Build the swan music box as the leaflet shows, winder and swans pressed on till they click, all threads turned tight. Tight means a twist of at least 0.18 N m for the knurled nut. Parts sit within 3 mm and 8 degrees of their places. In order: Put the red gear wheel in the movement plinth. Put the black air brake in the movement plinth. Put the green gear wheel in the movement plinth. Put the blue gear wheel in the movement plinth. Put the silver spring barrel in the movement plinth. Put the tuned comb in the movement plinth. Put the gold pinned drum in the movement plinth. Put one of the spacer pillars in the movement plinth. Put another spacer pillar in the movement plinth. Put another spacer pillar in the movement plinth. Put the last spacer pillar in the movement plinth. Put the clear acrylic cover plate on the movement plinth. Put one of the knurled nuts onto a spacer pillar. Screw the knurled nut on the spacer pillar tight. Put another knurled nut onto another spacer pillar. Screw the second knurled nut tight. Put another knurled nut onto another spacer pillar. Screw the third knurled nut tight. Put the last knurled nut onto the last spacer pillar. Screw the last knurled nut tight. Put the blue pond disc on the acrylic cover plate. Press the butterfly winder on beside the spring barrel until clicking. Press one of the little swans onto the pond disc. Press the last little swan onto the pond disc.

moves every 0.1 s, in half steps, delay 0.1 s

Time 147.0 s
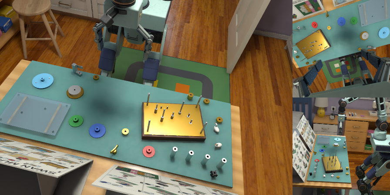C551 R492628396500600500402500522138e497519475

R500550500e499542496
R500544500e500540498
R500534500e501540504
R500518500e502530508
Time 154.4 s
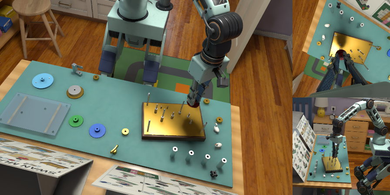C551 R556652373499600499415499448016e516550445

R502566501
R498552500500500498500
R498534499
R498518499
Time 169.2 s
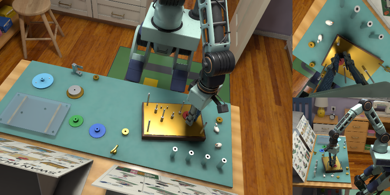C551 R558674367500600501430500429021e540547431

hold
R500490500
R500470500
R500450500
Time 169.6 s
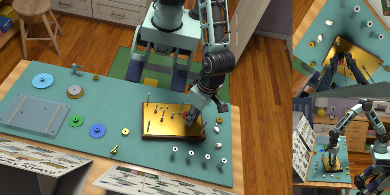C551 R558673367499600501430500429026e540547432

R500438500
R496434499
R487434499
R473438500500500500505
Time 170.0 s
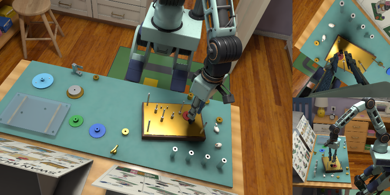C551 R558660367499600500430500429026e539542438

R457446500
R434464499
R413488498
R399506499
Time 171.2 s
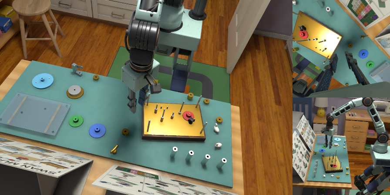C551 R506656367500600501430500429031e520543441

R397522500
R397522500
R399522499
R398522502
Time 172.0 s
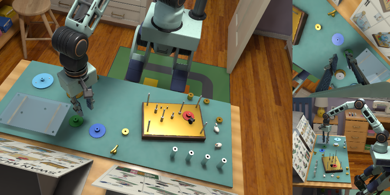C551 R459666368500600501430501429031e499556435

R469526499
R487518499
R496510499
R500506500
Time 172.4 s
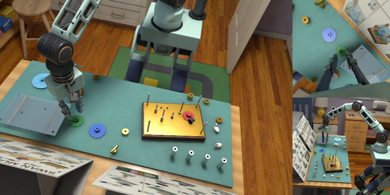C551 R451672368500600501430500429031e494561433

hold
hold
hold
hold
hold
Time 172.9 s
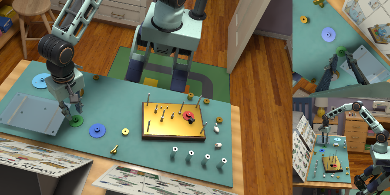C551 R451673368500600500430500429031e494562433

R502514500
R502528500500500498500
R502536500
R500532500
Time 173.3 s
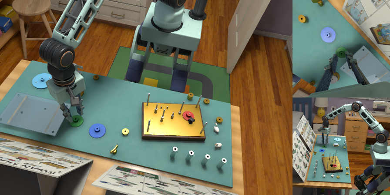C551 R451677368500600500430501429031e493563432

R500526500
R500518500
R500510500
R500504500
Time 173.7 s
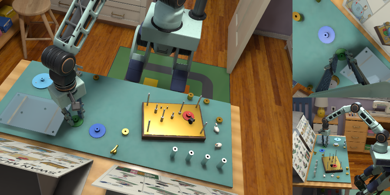C551 R451682368501600500430501429031e492565431

hold
hold
R500500498500500500469
hold
R500500500
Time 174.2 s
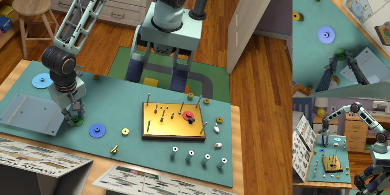C551 R451682368500600500430500429031e492566430

hold
hold
hold
hold
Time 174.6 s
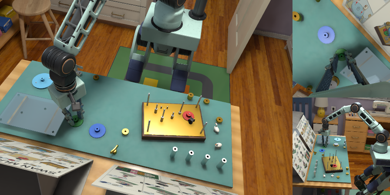C551 R451682368501600500430501429022e492566430

hold
hold
hold
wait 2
R500478500
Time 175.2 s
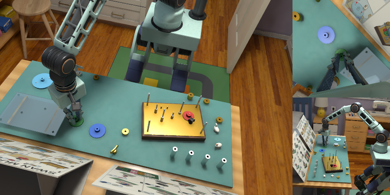C551 R451682368501600500430501429016e492566430

R504456501
R521442503
R542444504
R572452508
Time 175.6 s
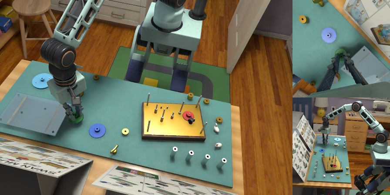C551 R453674368500600500430500429016e494561433

R597464510
R605472510
R608474511
R606474512
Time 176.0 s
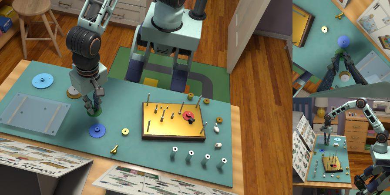C551 R472666370500600500430500429016e505550438

R610472511
R605472510
R605472510
R608472511
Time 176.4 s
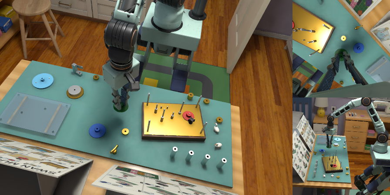C551 R495660372500600500430500429016e517542443

R606474512
R606474512
R607472509
R607472509
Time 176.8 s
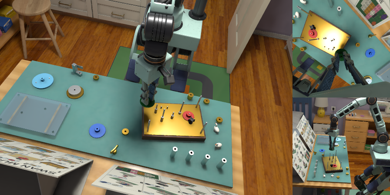C551 R518654374500600500430500429016e527537449

R605474510
R595486510
R582500509
R553516506
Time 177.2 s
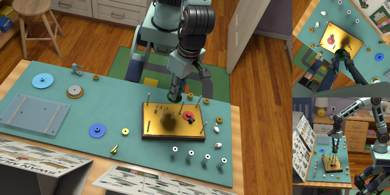C551 R539649376500600500430500429016e534535452

R523522503
R506518501
R502508500
hold
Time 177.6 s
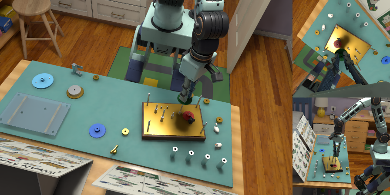C551 R549652377500600500430500429016e536536450

hold
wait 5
R498504499
R498508499
R500508498
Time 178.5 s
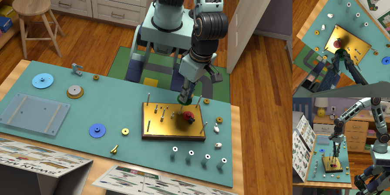C551 R549653377500600500430500429016e536536450

R500508500
R500508500
R500510500
R500514500
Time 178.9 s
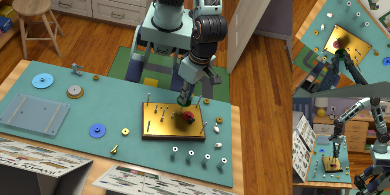C551 R548655377500600500430500429016e536536449

R500522500
R500536500
R500548500
R500552500498500500500
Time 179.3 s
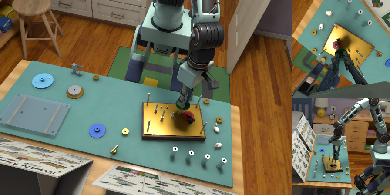C551 R548661377500600500430501429016e535538446

R500550500
R498538500
R498526500
R500512500
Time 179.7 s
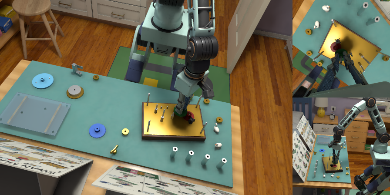C551 R548671377500600500430500429016e535541440

R500506500
hold
hold
R498502500500500500510
R498502500500500500508
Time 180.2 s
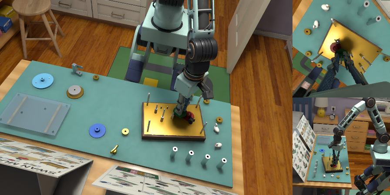C551 R549672377500600500430500429016e535541440

hold
hold
R502488500
R502470500
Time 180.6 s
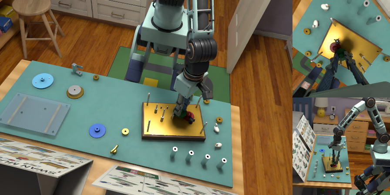C551 R548672377500600500430500429025e535541439

R500452500
R500438500
R500432500
R498432499
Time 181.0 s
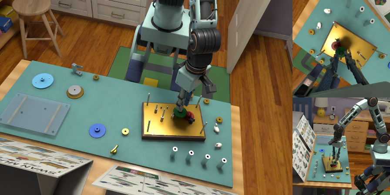C551 R548663377500600499430500429024e535538445

R483442496502500500507
R460454489
R434476483
R415502479
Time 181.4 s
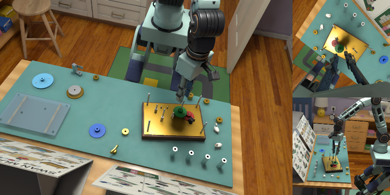C551 R544650376500600500430500429030e535535451

R406520477
R402526476
R401526474
R402526476
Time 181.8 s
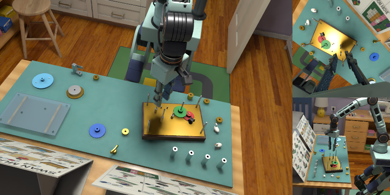C551 R527651372501600500430501429031e528538447

R404524476
R402524476
R404524476
R404524476
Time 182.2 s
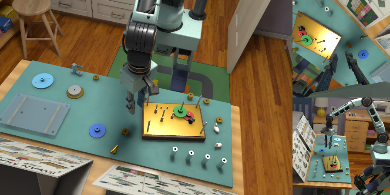C551 R503658366501600501430501429031e519544440

R402526478
R402530478499500502500
R419532480
R439540484
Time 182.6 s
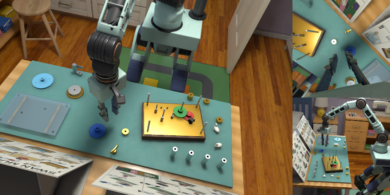C551 R481663361501600501430501429031e508552433

R458540489
R480532494
R495520497
R500510500
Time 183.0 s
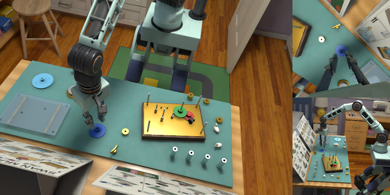C551 R472671359501600500430501429031e503559429

hold
R500502500
hold
hold
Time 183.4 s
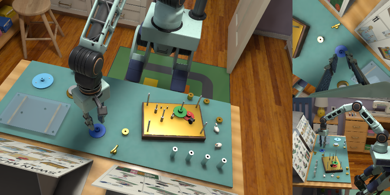C551 R472673359500600500430500429031e502559429

hold
hold
R502514500
R503528497
R501536498502500500500
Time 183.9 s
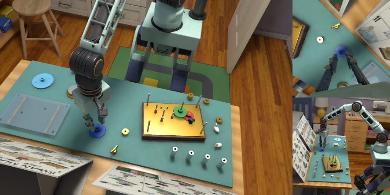C551 R472675359500600500430500429031e502560428

R500532500
R500526500
R502518500
R502510500
